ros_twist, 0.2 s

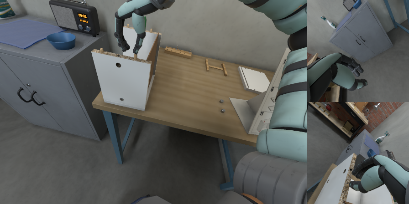R 483 -154 230, 0 -1 -100, 82 57 0, 15, tips 12 26 104, 20 54 105, 6 54 105. L 371 658 67, -1 1 -100, -95 32 1, 16, tips 12 -25 105, 20 -54 105, 5 -54 105. Base. Head -30 35. Camera 201 -42 369, 54 -41 -74, -48 -87 13

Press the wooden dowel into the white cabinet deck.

right_twist: {linear: {x: 0.006, y: -0.003, z: -0.012}, angular: {x: 0.00, y: 0.00, z: 0.00}}
right_gripper: {position: 0.020}
right_thumb: {thumb_x: 0.006, thumb_y: -0.005, thumb_z: 0.001}
right_index: {index_x: 0.000, index_y: 0.000, index_z: 0.000}
right_middle: {middle_x: 0.000, middle_y: 0.000, middle_z: 0.000}
left_twist: {linear: {x: 0.000, y: 0.000, z: 0.000}, angular: {x: 0.00, y: 0.00, z: 0.00}}
left_gripper: {position: 0.016}
left_thumb: {thumb_x: 0.000, thumb_y: 0.000, thumb_z: 0.000}
left_index: {index_x: 0.000, index_y: 0.000, index_z: 0.000}
left_middle: {middle_x: 0.000, middle_y: 0.000, middle_z: 0.000}
cmd_vel: {linear: {x: 0.000, y: 0.000}, angular: {z: 0.00}}
head: {pan: 0.00, tilt: 0.00}
